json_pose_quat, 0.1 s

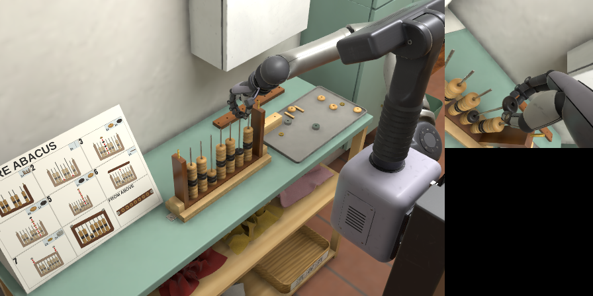R 506 -59 220, 0 0 -100, 100 0 0, 21, tips 13 22 104, 20 57 105, 5 55 105, -9 35 51. Base. Camera -266 753 1086, 54 -52 -66, -69 -72 0
{"arm": {"position": [0.506, -0.059, 0.220], "rotation": [0.001, 0.706, 0.708, 0.001], "gripper": 0.021, "thumb": [0.013, 0.022, 0.104], "index": [0.020, 0.057, 0.105], "middle": [0.005, 0.055, 0.105], "ring": [-0.009, 0.035, 0.051]}, "base": [0.000, 0.000, 0.000]}

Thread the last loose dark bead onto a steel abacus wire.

{"arm": {"position": [0.506, -0.059, 0.212], "gripper": 0.006, "thumb": [0.013, 0.026, 0.103], "index": [0.020, 0.054, 0.104], "middle": [0.006, 0.054, 0.104]}}
